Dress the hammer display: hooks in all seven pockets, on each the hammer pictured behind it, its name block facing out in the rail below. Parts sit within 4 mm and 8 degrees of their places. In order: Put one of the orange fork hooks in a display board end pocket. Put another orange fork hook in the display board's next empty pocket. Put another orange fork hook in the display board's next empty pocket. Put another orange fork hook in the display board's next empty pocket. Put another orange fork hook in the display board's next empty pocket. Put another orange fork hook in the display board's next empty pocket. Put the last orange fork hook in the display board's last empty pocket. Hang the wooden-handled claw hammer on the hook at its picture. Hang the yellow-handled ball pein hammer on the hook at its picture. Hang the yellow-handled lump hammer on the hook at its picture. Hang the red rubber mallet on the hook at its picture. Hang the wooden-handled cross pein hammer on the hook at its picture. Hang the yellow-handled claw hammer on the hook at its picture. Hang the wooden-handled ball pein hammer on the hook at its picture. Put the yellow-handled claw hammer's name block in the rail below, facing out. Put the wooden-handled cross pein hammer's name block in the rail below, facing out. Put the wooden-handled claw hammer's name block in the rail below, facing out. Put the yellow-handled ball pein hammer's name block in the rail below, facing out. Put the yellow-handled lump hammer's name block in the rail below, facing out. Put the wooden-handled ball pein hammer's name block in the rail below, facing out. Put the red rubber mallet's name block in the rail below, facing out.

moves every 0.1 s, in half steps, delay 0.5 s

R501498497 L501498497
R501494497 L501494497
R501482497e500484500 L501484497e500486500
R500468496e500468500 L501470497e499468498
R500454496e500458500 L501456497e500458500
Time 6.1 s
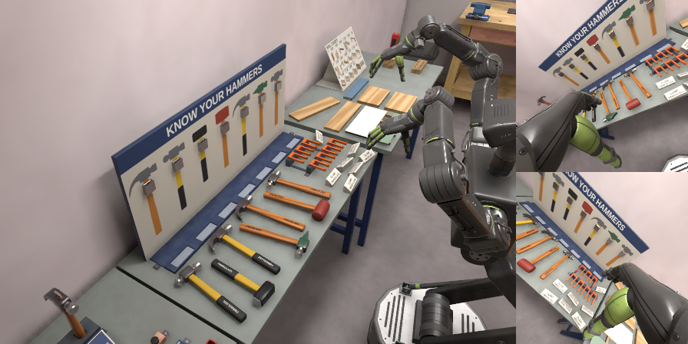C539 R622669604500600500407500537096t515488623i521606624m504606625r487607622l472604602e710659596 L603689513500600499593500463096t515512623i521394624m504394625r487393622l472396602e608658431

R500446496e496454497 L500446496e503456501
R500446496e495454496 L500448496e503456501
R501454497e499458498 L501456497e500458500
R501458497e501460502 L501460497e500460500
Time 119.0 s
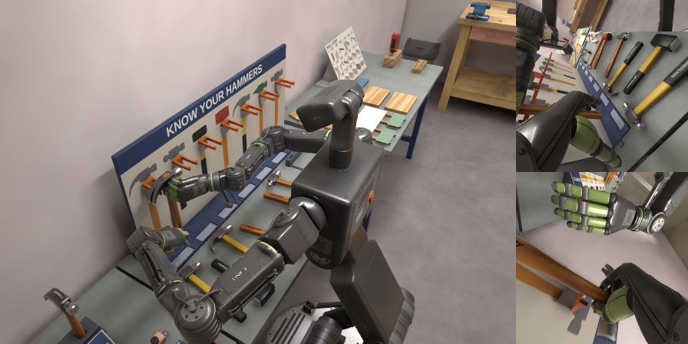C539 R420708492415510551449500414008t517530624i517563625m507545563r490543556l478542551e512706554 L427748454475594523432500427096t515512623i521394624m504394625r487393622l472396602e463699367

hold
R504498503
hold
hold
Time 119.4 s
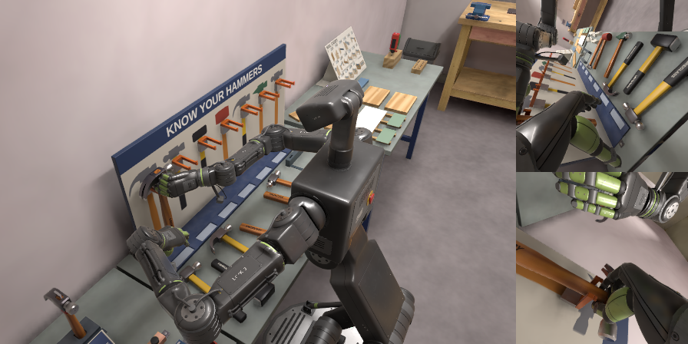C539 R412708498415510551448500414009t517530624i517563625m507545563r490543556l478542551e512705554 L427748454475594523432500427096t515512623i521394624m504394625r487393622l472396602e463698367

R504496500503502501500t500510497i501489496e496492497
Rt499500500i500499500
R504494498505502502500t500498500i500502500
R502492499506502503500t499496500i500504500
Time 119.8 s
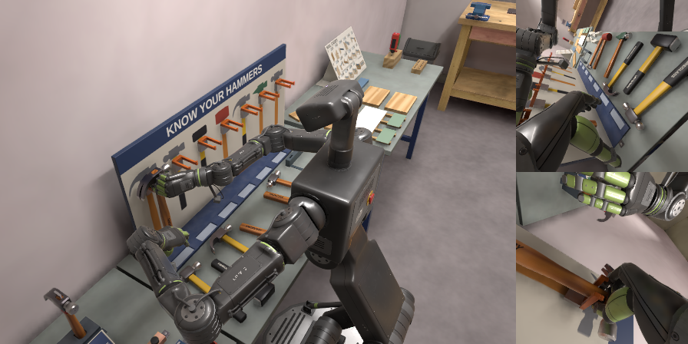C539 R411709499414510551449500414009t517530624i517563625m507545563r490543556l478542551e512706554 L427747454475594523432500427096t515512623i521394624m504394625r487393622l472396602e463698367

R503492501506502503500t498490500i500511500m500499503r500499502l500499501
R504492500505502502500t496482500i498518500m500500506r500497503l500500503
R504492500505502502500t494480500i497520500m500499507r500498506l500499504
R504492498504502503500t495485500i497518499m500500506r500499504l501497504
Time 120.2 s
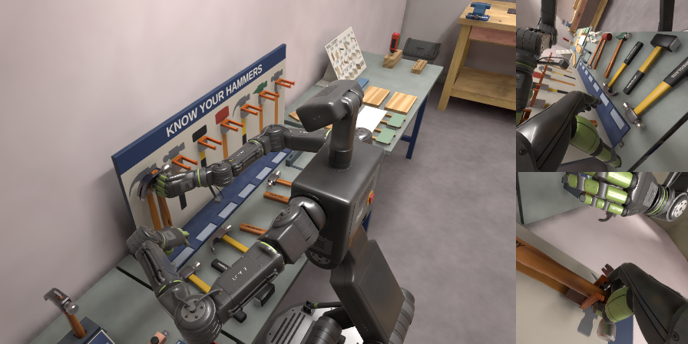C539 R411709499415509552448501414010t519529624i517564625m507545563r490543556l478542551e512705554 L427748454475594523432500427096t515512623i521394624m504394625r487393622l472396602e463698367

R503494496t497493500i497515499m500500505r500500503l501498504
R503496496501500502500t498497500i496513499r500500502l501499504
Rt498499500i495512499m500500503r500500502
R503494494500500500500t498500500m499500502r500500502
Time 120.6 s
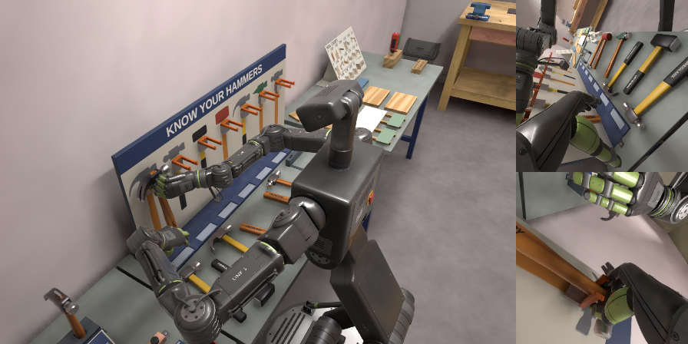C539 R411709499416505554447505416027t517517624i518574625m507544567r490540558l478541553e511704553 L427748454475594523432500427096t515512623i521394624m504394625r487393622l472396602e463698367

Rt499500500i497506500r500500503
Rt500506500i499497500m500500499r500500501
Rt500509500i499493500m500500497r500501498l500500498
Rt500509500i499494500r500500497
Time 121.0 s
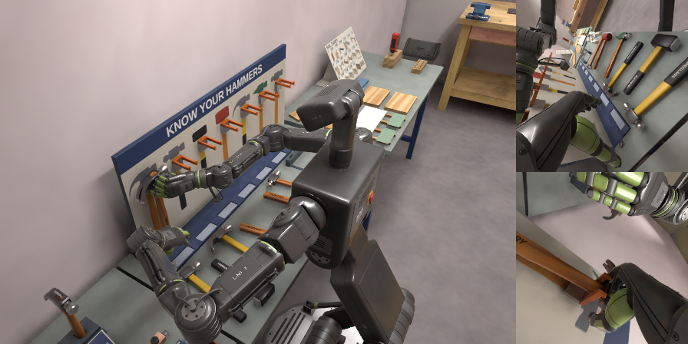C539 R411709499416503555446506416038t515509624i517581625m507544573r490540563l479539558e511704553 L427747454475594523432500427096t515512623i521394624m504394625r487393622l472396602e463698367

Ri499497500m500500497r500500497l501500497
Rt499502500i499501500m500500497r500500497
Rt499500500i499503500m500500497l500501498
Rr499501499
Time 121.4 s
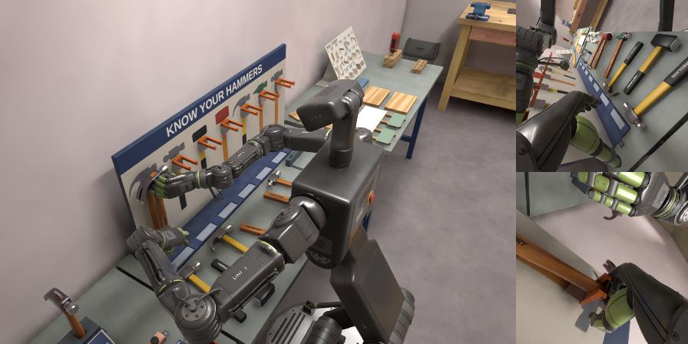C539 R411709499416503555445507416034t516511624i516578625m506543574r490540565l479539559e511704552 L427748454475594523432500427096t515512623i521394624m504394625r487393622l472396602e463698367

Rt498499500i498503500m501500500r499501501l500501500
Ri498504500m500500502r500500502l500500501
Rt498498500m500500502l500500502
R503496501501502502500m500500502r500500502
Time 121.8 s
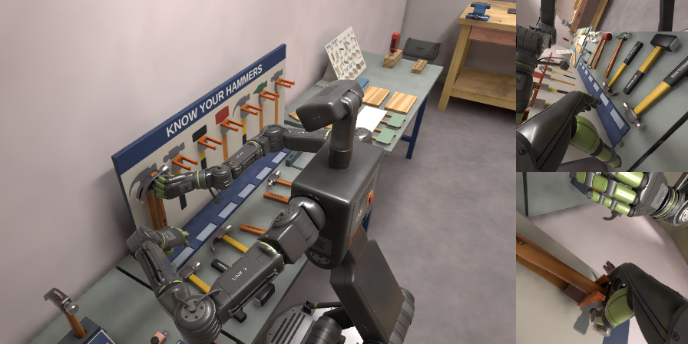C539 R411708498416503555446506416028t517517624i517575625m506544570r491540561l479539556e511704552 L427748454475594523432500427096t515512623i521394624m504394625r487393622l472396602e463698366

R501496502t498497500i498505500m500500502r500500502l500500502
R501496502498502501500t498496500m500500502r500500502
R501494502498502501500i498505500m500500502r500500502
R501494502498504501500i498506500m500500503r500500502l500500501
R500496504t497495500i498507500
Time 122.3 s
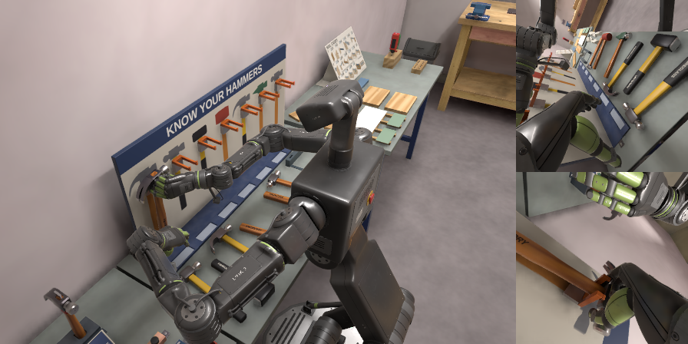C539 R411708499417503555445506417029t517516624i517576625m506543571r490541563l478540557e511704552 L427747454475594523432500427096t515512623i521394624m504394625r487393622l472396602e463698367

R502496504498502501500i497507500
R501496502t496495500i497508500l501499501
R502500499499502503500
R502504499t496495500i497508500
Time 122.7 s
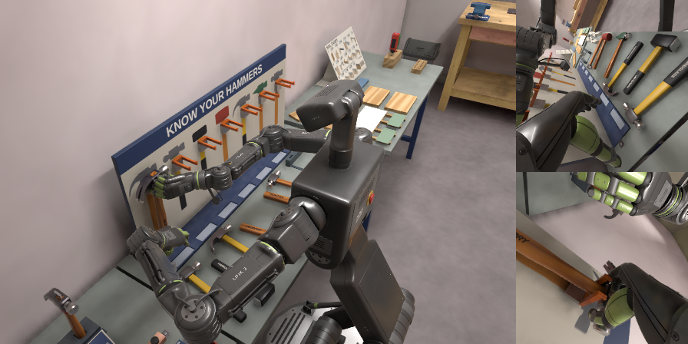C539 R411709499418503557444506418029t517516624i517577625m506543573r490541565l478540558e510705551 L427748454475594523432500427096t515512623i521394624m504394625r487393622l472396602e463698367

R504508498496500497500m500501500
R506508499495500494500t498497499i497508499
R507508496487500489500i498508499
R509508495481498485500m500500499
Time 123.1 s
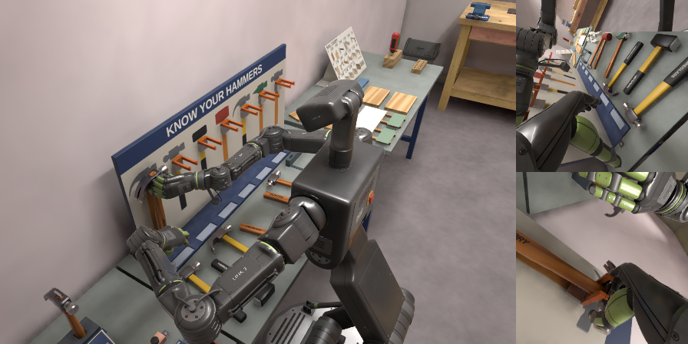C539 R410709500419503558442505419033t515513625i516579626m506543575r490541566l479539560e510705551 L427747454475594523432500427096t515512623i521394624m504394625r487393622l472396602e463698367

R509500495479498486500t499501500i500501500
R514504497481498490500t501508500i502491500m500499498r500500499l500500499
R519504493483496498500t501510500i502488500m500500497r500500497l500500497
R521506489488496504500m500500497l501500497
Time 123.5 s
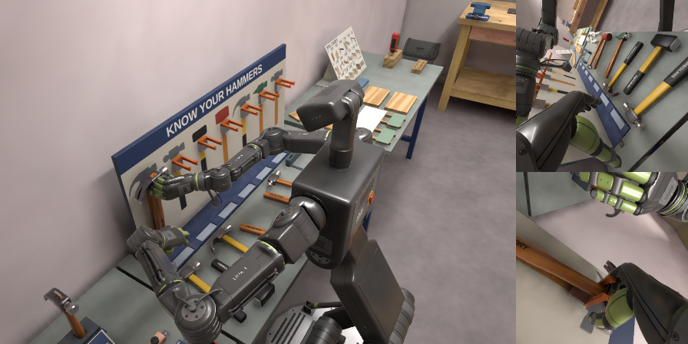C539 R411712499419509558442504418038t515511624i514584625m506544575r490541566l479539560e510706551 L427747454475594523432500427096t515512623i521394624m504394625r487393622l472396602e463698367

R529502483498496505500t500497500i500501500m500500502r500500501l500500501e506512503
R540500477510498506500i500504500m500500502l500500502e499502498
R545494474513500507500m500500503
R540492477512502505500m500500501
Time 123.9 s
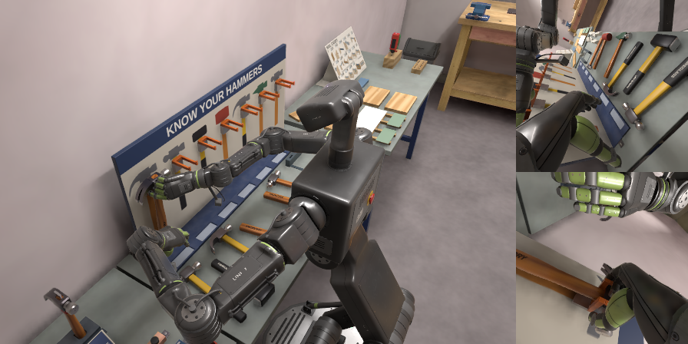C539 R413713498419523554444496417031t515515624i515580625m506544573r490541565l479539559e511707552 L427747454475594523432500427096t515512623i521394624m504394625r487393622l472396602e463699367

R524494485506502503500
hold
hold
hold
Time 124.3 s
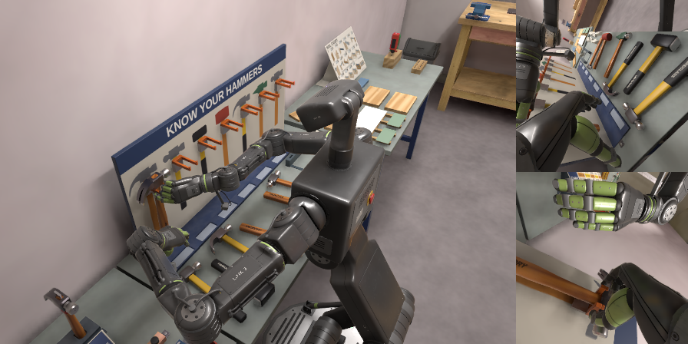C539 R420713493417517553446496416034t515513624i515581625m506544574r490540566l479539559e512709552 L427748454475594523432500427096t515512623i521394624m504394625r487393622l472396602e463699367

hold
hold
R493498508497500499500i500499500
R479500516495500496500
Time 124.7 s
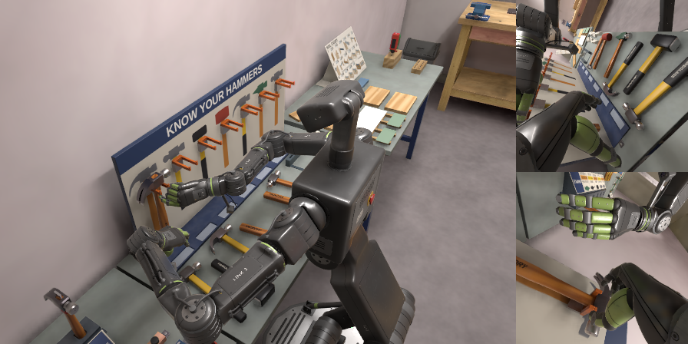C539 R422713491417514554445498416035t515513624i515581625m506544574r490541566l479539559e512710552 L427748454475594523432500427096t515512623i521394624m504394625r487393622l472396602e463699367

R473502521495500496500
R472500519
R473500518497500499500
R475496517
R480494517501498502500
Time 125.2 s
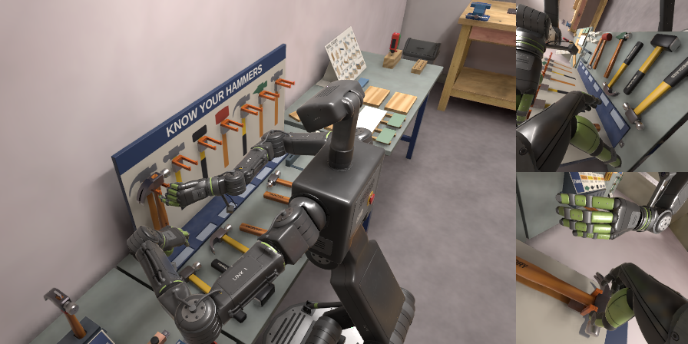C539 R421713492417516554445497416035t515513624i515581625m506544574r490541566l479539559e512709552 L427747454475594523432500427096t515512623i521394624m504394625r487393622l472396602e463699367

R484496517505500504500
R491492509508500507500
R499486503510500511500
R504482500511500512500e496494497
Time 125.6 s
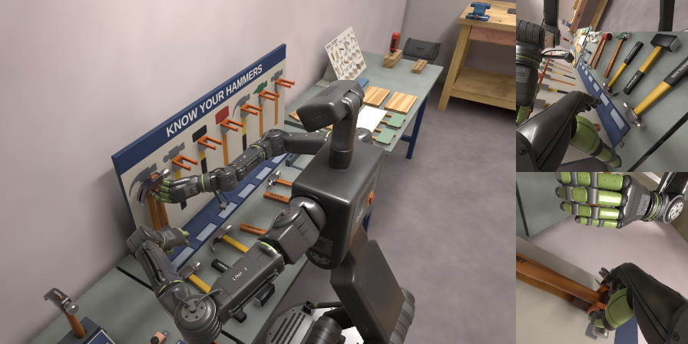C539 R414714496418518553445497417035t515512624i515581625m506544574r490541566l479539559e512709552 L427747454475594523432500427096t515512623i521394624m504394625r487393622l472396602e463699367

R506482499513500511500
R504484500509500509500t497501500
R503488501505500506500
Rt496501500
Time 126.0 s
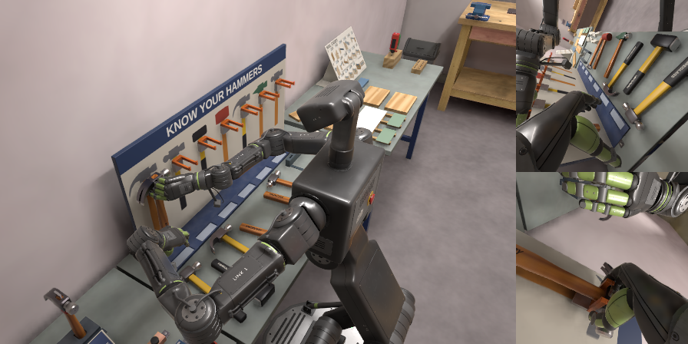C539 R411712499417513554446498416035t515512624i515581625m506544574r490541566l479539559e512708552 L427748454475594523432500427096t515512623i521394624m504394625r487393622l472396602e463699367

R504490500
R504492500501500502500t495501500
R504492500t494501500
Ri498500500
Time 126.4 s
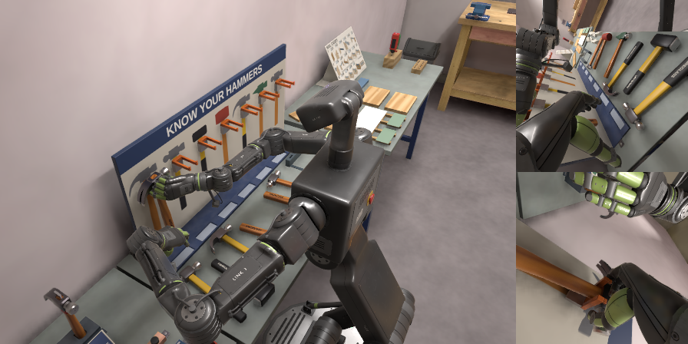C539 R411710498416503554446500416034t518513624i516581625m506544574r490541566l479539559e511708552 L427748454475594523432500427096t515512623i521394624m504394625r487393622l472396602e463699367

Ri498500501
Rt495500500
Rt495500500i498499500
hold
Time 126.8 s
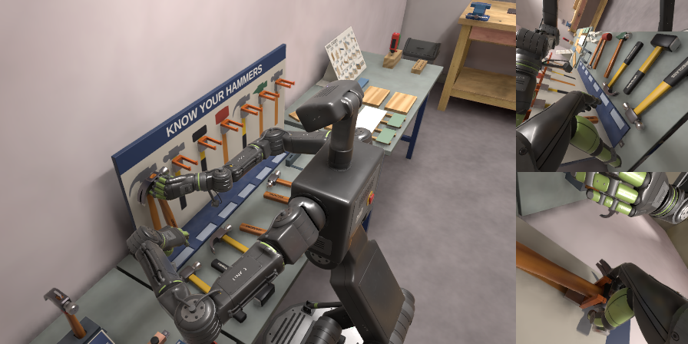C539 R411710498416502554446501416034t517513624i516581625m506544574r490541566l479539559e511708552 L427747454475594523432500427096t515512623i521394624m504394625r487393622l472396602e463699367

Rt499504499i500497499m500500499
R504496503498500501500t500505499i500496499m500500497r500500497l500501498
R504496503495500503500i500498500
R503496505494498505500m500500497l500500498
